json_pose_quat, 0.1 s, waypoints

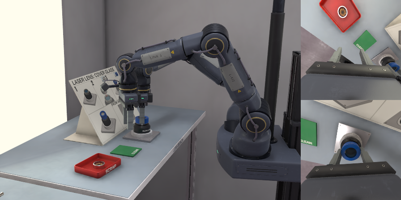R 510 1 83, 0 0 -100, 14 -99 0, 57. L 524 265 144, 0 0 -100, 39 -92 0, 58. Base. Camera 288 1562 569, 11 -96 -25, -99 -12 1
{"right": {"position": [0.510, 0.001, 0.083], "rotation": [0.000, -0.998, -0.069, 0.000], "gripper": 0.057}, "left": {"position": [0.524, 0.265, 0.144], "rotation": [0.001, -0.980, -0.198, 0.002], "gripper": 0.058}, "base": [0.000, 0.000, 0.000]}

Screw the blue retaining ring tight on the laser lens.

{"right": {"position": [0.510, 0.001, 0.082], "rotation": [0.000, -0.913, 0.409, 0.001], "gripper": 0.047}, "left": {"rotation": [0.000, -0.980, -0.197, 0.002]}, "base": [0.000, 0.000, 0.001]}
